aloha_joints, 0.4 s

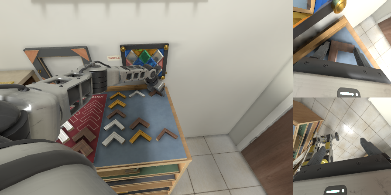R joints 29 110 -7 125 -62 98 -150, 273 -374 360, 0 0 -100, 0 -100 0, 110. L joints 65 35 -83 45 79 -44 3, 647 336 34, 45 -7 -89, -14 -99 0, 78. Torso joints 427. Base. Head 35 43. Camera 108 48 545, 60 42 -68, 57 -82 0
[1.142, 0.616, -1.445, 0.787, 1.387, -0.764, 0.046, 0.71, 0.505, 1.924, -0.120, 2.174, -1.080, 1.714, -2.614, 1.00, 0.427, 0.000, 0.000, 0.000, 0.612, 0.749]

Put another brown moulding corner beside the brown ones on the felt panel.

[1.140, 0.614, -1.445, 0.783, 1.388, -0.762, 0.044, 0.56, 0.505, 1.924, -0.120, 2.174, -1.080, 1.714, -2.614, 1.00, 0.427, 0.000, 0.000, 0.000, 0.611, 0.749]
